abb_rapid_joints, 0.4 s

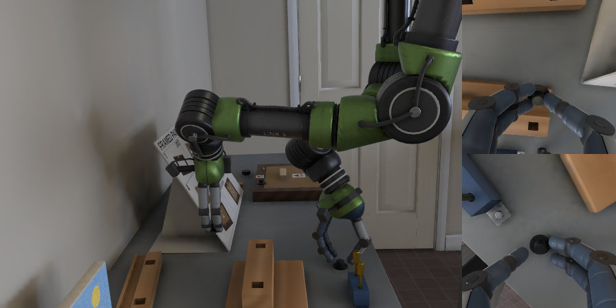R joints -46 -8 87 38 -91 73, 241 42 28, 0 0 -100, 87 -50 1, 25, tips 0 -21 145, 12 21 147, -12 21 146. L joints -10 6 88 39 -87 101, 496 75 121, 0 0 -100, 0 -100 0, 11, tips 0 14 144, 12 -13 147, -12 -14 147. Torso joints 835. Base. Camera 361 930 476, 10 -96 -24, -99 -9 -6
T_ROB_R: MoveAbsJ [-46.2,-7.7,87.3,38.2,-90.8,72.7], vmax, fine, tool0;
T_ROB_R: g_MoveTo 25.0;
T_ROB_R: Set_thumb [0.0,-21.3,145.3];
T_ROB_R: Set_index [11.5,20.7,146.6];
T_ROB_R: Set_middle [-11.5,20.8,146.5];
T_ROB_L: MoveAbsJ [-10.4,6.0,88.2,39.1,-86.5,100.8], vmax, fine, tool0;
T_ROB_L: g_MoveTo 10.5;
T_ROB_L: Set_thumb [0.0,13.9,144.2];
T_ROB_L: Set_index [11.5,-13.3,146.7];
T_ROB_L: Set_middle [-11.5,-14.3,147.2];
Set_torso [835.4];
Set_base [0.0,0.0,0.0];

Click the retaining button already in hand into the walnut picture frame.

T_ROB_R: MoveAbsJ [-46.2,-7.1,84.7,38.2,-89.1,71.4], vmax, fine, tool0;
T_ROB_R: g_MoveTo 15.2;
T_ROB_R: Set_thumb [0.0,-16.3,145.3];
T_ROB_R: Set_index [11.5,14.9,146.7];
T_ROB_R: Set_middle [-11.5,16.0,146.6];
T_ROB_L: g_MoveTo 0.0;
T_ROB_L: Set_thumb [0.0,4.3,140.3];
T_ROB_L: Set_index [11.5,-5.1,143.3];
T_ROB_L: Set_middle [-11.5,-4.1,143.5];
Set_base [0.0,-0.1,0.0];
